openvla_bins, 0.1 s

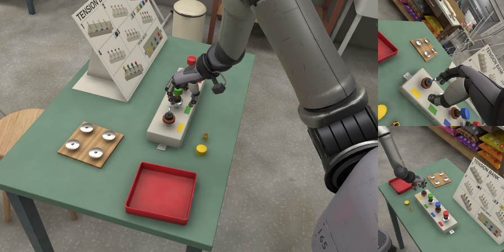R -18 -66 905, -9 71 70, -96 -24 12, 35, tips 13 16 104, 20 63 106, 5 64 106, -8 34 55. Base. Camera 724, 10 -71 -70

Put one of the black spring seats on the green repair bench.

124 136 137 128 128 128 113 128 128 128 128 128 128 128 128 128 128 128 128 128 128 128
